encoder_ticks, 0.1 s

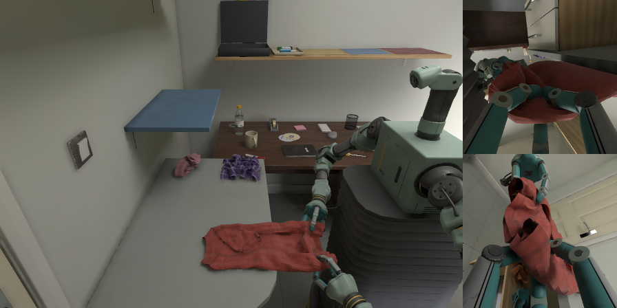R joints 26 45 -77 124 -43 -9 139, 346 30 786, 38 92 -8, 78 -27 56, 2, tips 0 -11 144, 8 3 145, -8 2 145. L joints 32 73 -84 115 13 38 -53, 346 177 785, 36 -93 -8, 83 36 -43, 3, tips 0 11 144, 9 -1 145, -8 -3 146. Torso joints 270. Base. Camera 600 808 1543, 6 -88 -48, -100 -5 -2
2349,2555,1177,3465,1562,1940,3629,2,0,-11,144,8,3,145,-8,2,145,2415,2881,1091,3357,2192,2485,1442,3,0,11,144,9,-1,145,-8,-3,146,270,0,0,2048

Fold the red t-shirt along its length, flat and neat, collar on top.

2270,2530,1258,3405,1445,2032,3548,18,0,7,133,-19,-11,123,19,-11,123,2379,2847,1115,3304,2156,2504,1336,20,0,-8,133,-20,12,122,20,12,122,270,0,0,2048
